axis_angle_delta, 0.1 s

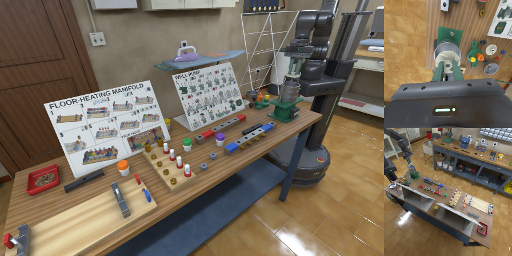R 442 282 1034, 0 0 -100, 60 -80 0, 21. Base. Camera 1131 1086 1297, -16 -84 -52, -98 21 -4

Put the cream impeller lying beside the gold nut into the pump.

position: 0.0 0.0 -0.2; rotation: -0.11 0.07 0.99 0.5; gripper: 0.0
base: 0.0 0.0 0.0
